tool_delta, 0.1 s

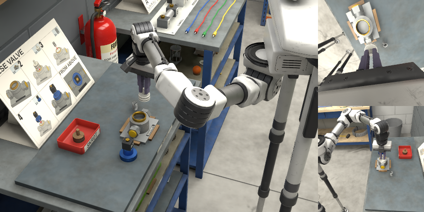R -50 965 1311, 0 100 1, -88 0 47, 11. Base. Camera 1997, 0 62 78, 100 0 0

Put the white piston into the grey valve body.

R544490505500500500489 B500500500
